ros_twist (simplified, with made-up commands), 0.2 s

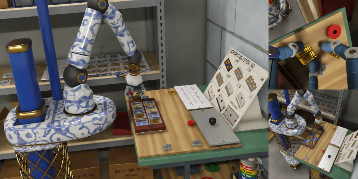R 341 222 41, -5 30 -95, 80 58 15, 40, tips 0 -28 146, 23 13 146, -25 15 146. Base. Camera 195 -1430 766, 8 92 -39, 99 -12 -6

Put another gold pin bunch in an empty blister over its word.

twist: {linear: {x: 0.001, y: 0.000, z: 0.054}, angular: {x: 0.00, y: 0.00, z: 0.00}}
gripper: {position: 0.037}
thumb: {thumb_x: 0.000, thumb_y: 0.000, thumb_z: 0.000}
index: {index_x: 0.000, index_y: 0.000, index_z: 0.000}
middle: {middle_x: 0.000, middle_y: 0.000, middle_z: 0.000}
cmd_vel: {linear: {x: 0.000, y: 0.000}, angular: {z: 0.00}}
